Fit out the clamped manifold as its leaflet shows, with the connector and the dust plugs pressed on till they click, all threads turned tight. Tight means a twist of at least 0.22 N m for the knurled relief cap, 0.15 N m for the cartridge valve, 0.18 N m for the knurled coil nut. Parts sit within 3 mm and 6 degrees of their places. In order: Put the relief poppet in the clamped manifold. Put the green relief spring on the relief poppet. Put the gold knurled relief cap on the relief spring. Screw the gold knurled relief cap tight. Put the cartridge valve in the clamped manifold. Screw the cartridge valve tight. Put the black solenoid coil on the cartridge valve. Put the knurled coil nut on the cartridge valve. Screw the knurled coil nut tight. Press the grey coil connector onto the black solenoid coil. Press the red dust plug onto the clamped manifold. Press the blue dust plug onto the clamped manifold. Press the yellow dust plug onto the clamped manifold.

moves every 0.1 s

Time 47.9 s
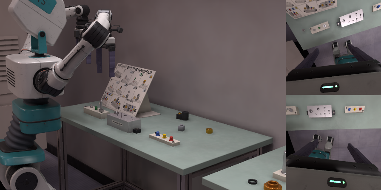C513 R455586714500600500548500412128e453534641 L421581786500600500548500412128e356528821

hold
B505500496
B518500487
B533499477
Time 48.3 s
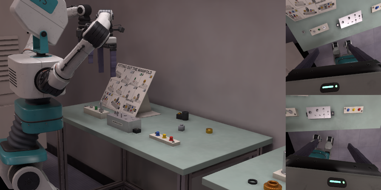C513 R459585714501600500546500411128e454534641 L426580786501600500546500411128e361528823

B542499471
B541499471
B530499479
B514500491
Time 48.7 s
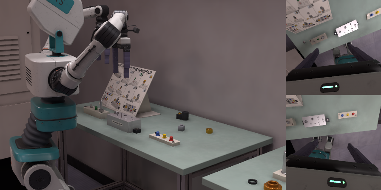C513 R474586714500600500539500408128e463534641 L447581789500600500539500408128e384528830

B504500507
B505500524
B511500540
R502501502 L502501502 B517501553
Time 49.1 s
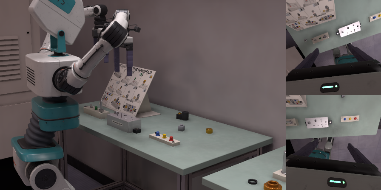C513 R477586723500600500547500412128e471534648 L443580795500600500547500412128e380528831

B521501562
B523502567
R500500501 B523502568
B522501563
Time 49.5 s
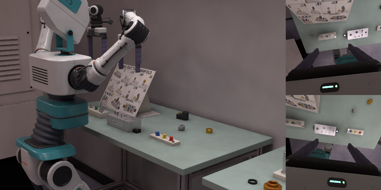C513 R483586748500600500564500423128e492534672 L435581811500600500564500423128e367528834

L499500500 B518500555
B514500542
B509501527
R500500499 L500500499 B504501511
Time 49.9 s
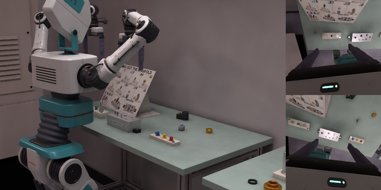C513 R484586762500600500572500431128e504534691 L430581820500600500572500431128e358528834

R500500498 L501500499
hold
hold
hold
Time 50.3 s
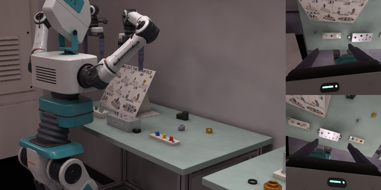C513 R484586761500600500572500431128e504534690 L430581819500600500572500431128e358528834

hold
hold
L498514504500501500460
L496529508500502500460
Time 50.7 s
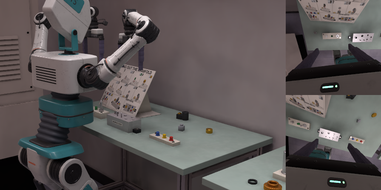C513 R484586761500600500572500431128e504534691 L429585820500600500571500430128e357529835

L494540512500502500460
L494545513500503500460e491516514
L494548513500503500460e492516514
L494547513500503500460e493518515
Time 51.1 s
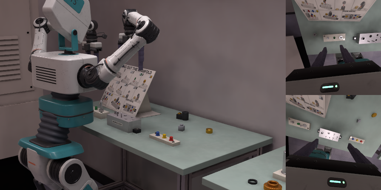C513 R484586761500600500572500431128e504534691 L427604826500600500568500427046e354536842

L493547514500503500465e494519514
L493547514500503500500e494519513
L493547513500503500500e496519513
L494547513500503500500e497519513
